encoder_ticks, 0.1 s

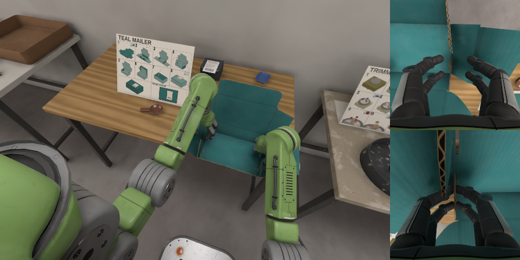R joints -11 -9 40 83 28 -105 -47, 579 -124 830, 48 0 -88, 0 100 0, 0, tips 18 -6 146, 18 7 147, -18 6 146, -18 -7 145. L joints -7 -5 71 46 53 -139 -30, 543 139 877, 6 0 -100, 2 100 0, 44, tips 18 30 146, 18 -30 147, -18 -30 146, -18 30 147. Torso joints 663. Base. Camera 102 24 1501, 57 19 -80, 31 -95 0
1924,1951,2501,2995,2366,858,1512,0,18,-6,146,18,7,147,-18,6,146,-18,-7,145,1963,1994,2856,2570,2652,463,1702,44,18,30,146,18,-30,147,-18,-30,146,-18,30,147,663,0,0,2048

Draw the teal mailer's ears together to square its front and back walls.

1925,1955,2497,2989,2366,860,1511,0,18,10,138,18,-17,134,-18,-15,134,-18,14,134,1964,1992,2803,2599,2612,521,1658,44,18,30,146,18,-30,147,-18,-30,146,-18,30,147,663,0,0,2048
